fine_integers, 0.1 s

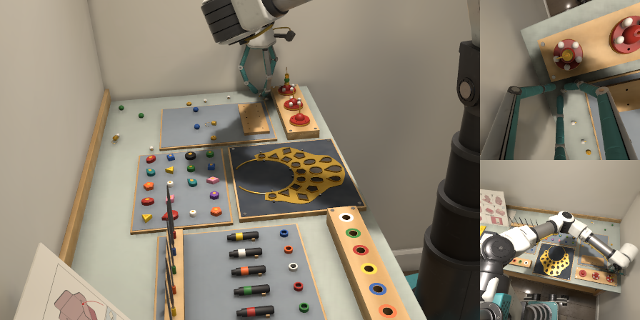R -567 -304 17, -9 4 -99, 55 -83 -8, 22, tips 0 -17 200, 15 9 199, -15 9 200. Base. Camera 787 -716 658, -83 21 -53, 27 96 -4
-56672,-30424,1738,-29429,-8898,1212,2207,0,-1747,19960,1496,851,19931,-1520,894,19966,0,0,0

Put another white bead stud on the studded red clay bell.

-56663,-30458,1412,-29434,-8895,1241,2222,0,-1751,19957,1524,828,19925,-1521,903,19961,1,1,0
